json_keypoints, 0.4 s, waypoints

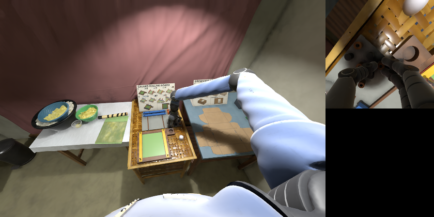R 775 -220 33, 1 -1 -100, -64 77 -1, 8, tips 0 -17 177, 15 14 179, -15 14 179. Base. Camera 138 -19 935, 69 -11 -72, -16 -99 0
{"arm": {"points": [774.0, -218.9, 152.8, 783.9, -230.6, 32.9, 766.0, -208.9, 32.7], "thumb": [0.0, -16.9, 177.5], "index": [15.2, 13.9, 179.1], "middle": [-15.2, 13.5, 179.1]}, "base": [0.0, 0.0, 0.000]}

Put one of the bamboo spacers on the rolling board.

{"arm": {"points": [774.2, -218.9, 158.7, 781.5, -227.4, 38.8, 768.8, -212.0, 38.6], "thumb": [0.0, -9.9, 174.5], "index": [15.2, 9.9, 177.1], "middle": [-15.2, 8.8, 176.5]}, "base": [0.2, 0.0, 0.000]}
